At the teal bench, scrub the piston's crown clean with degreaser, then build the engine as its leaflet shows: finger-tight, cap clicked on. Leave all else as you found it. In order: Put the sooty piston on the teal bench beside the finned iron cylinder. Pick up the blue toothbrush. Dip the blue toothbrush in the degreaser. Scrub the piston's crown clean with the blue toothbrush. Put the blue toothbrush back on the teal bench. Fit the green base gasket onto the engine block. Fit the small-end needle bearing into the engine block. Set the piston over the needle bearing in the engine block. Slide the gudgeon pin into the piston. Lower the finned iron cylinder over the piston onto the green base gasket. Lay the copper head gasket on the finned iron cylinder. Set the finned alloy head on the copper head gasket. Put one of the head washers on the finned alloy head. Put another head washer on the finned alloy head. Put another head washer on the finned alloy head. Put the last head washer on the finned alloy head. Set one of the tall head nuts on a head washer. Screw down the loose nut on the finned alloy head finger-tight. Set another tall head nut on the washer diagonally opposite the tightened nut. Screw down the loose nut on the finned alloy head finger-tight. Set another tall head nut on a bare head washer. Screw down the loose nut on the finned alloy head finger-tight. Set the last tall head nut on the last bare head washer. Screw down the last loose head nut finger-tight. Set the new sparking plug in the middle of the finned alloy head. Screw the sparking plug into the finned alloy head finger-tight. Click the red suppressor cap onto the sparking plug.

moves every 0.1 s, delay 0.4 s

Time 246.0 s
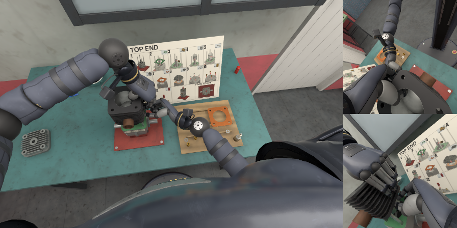C563 R472640328403522487486500599000t515537624i516557626m506543574r490540566l478539559e571626246 L470627327467594505408466518018t521467623i516433626m503436627r488443621l472442609e400581288 E484563

Lt499503500i499499500m499498500r500497499l500496500
Rt502499500i500498499 Lt499503499i499497499m500497499r500496500l500495500
Rt503499500 Lt496506501i502497499m501495499r500491501l500491500
Ri500497499 Lt495506501i502499499m501497499r500492501l500490500
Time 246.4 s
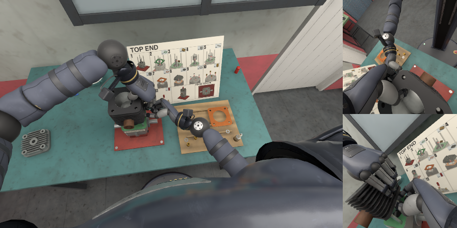C563 R473641328404523487487500599000t514537624i516558626m506543574r490540566l478539559e571626246 L470628327468595505407468518021t522468623i517430627m503434627r488442621l472442609e400582287 E484563

Lt495503501i503502499m501499499
Rt504499501i501497499 Li503503500m501501499r500497500
Ri501496499 Ll501499500
Lt499499500i502500500m500501500r500502500l501502500
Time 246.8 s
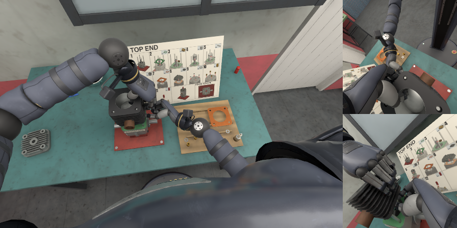C563 R473642327404523487486501599000t513537624i516559626m506543574r490540566l478539559e571626246 L470627327466594505408466518029t520473623i516427626m503431627r488436621l472435609e400581288 E484563

Rt505499501i501496499 Lt500494499i501503499m500502499r500504500l500504500
Lt500493499l500504500
Rt505499500i501495499 Li500504499
Li500505499m500501500
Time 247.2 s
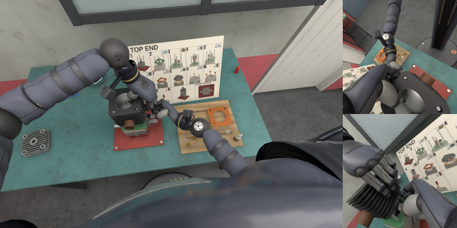C563 R473642327404523487486501599000t514537624i516558626m506543574r490540566l478539559e571626246 L470627327466594505408466518032t516476624i520428626m504430625r488430622l472428609e400581288 E484563

L499500498t500496499
Rt506499500i501495498 Lt500495499i500506499m500502500r500501500
Ri501495498 Ll500501500
Ri501495498 Lt499497500i500505500
Lt499499500i500504500
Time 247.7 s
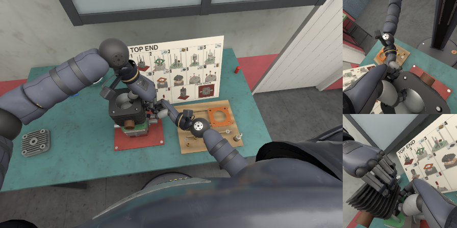C563 R473642327404523487486501599000t514537624i516558626m506543574r490540566l478539559e571626246 L470627327466594505408466518026t516471623i521429625m504432625r488434622l472432609e400581288 E484563

R498492499t503502500 Lt499501500i500502499m500499500
R498495499t502508498i501492497m500500498r500500498l500500498 Lt499502500i500502499
R498499499t502513496i502487496m500500497r500500497l501500497 Li500502500
R498504499m500500497r500500497
R498506499t502507497m500500497r500500497l501501497 Lt500497500i500504500m500501500
R499507498t502503499i502491497m500500497r500500497 Lt500498500
R498505498t501500500i501494498m500500497r500500497l500500498 Lt500503501m500498501r500495500l500495500
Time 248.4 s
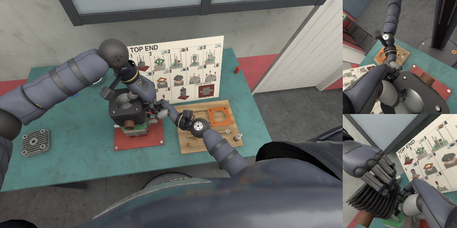C563 R473643327404523487486501599000t514540623i516556625m506543573r490540565l478539558e571626247 L469627327466594504408466518028t516473624i521428625m504432625r488435621l472433609e400581288 E484563

R498503498t501498501i500497499m500500497r500500497l500500498 Lt499505501
Rt501497501i500498499m500500497r500501498l500501498 Li501504499
R498496498m500500499r500501500l500501500 Li501505499
Rt501497501i500498499m500500501r500501501l500500502
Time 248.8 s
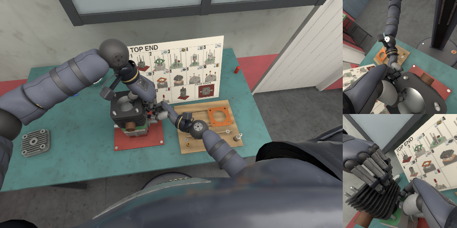C563 R473647328403523487487500599000t514544622i516555625m506544569r490540561l479540555e571626247 L469627327466594505408466518026t515472624i521428626m504433625r488435622l472433609e400581288 E484563

Rm500500503r500500502l500499503 Li500505499
R500499499500500500500m500500503r500500502 Li500506499
Rt502498501r500500502
R499497499m500500502l501500501 Lt500499500
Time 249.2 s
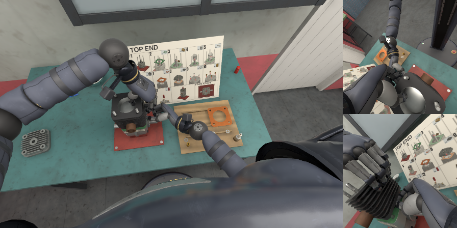C563 R473649327403523487487501599000t514542623i516557625m506544567r490541559l479541553e570626247 L469627327466594505408466518032t515476625i521429626m504430626r488430622l472429609e400581288 E484563

Li499506499
Li499507499
Rt501499500
R500496499
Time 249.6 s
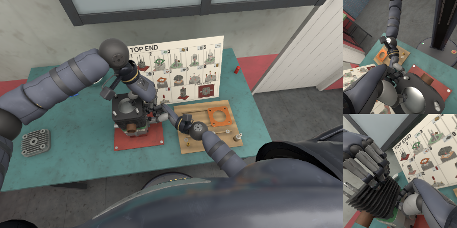C563 R473650327404523487487501599000t514540623i516557625m507544571r490541562l479540556e570626247 L469627327466594505408466518031t515476625i522429626m504430626r488430622l472429609e400581288 E484563

R502496500t502500500i501496499
R505497500t502501500i501495499m500500499 Li500507499
R508498500t502503499i501493498m500500498r499500499l500500499
R510499500t502502499i501494498m500500497r499500498l500500498
R509500500t502500500i501496499 Li500508498
R507500500t501495502i500501501m500500502r500500502l500500502 L499500499
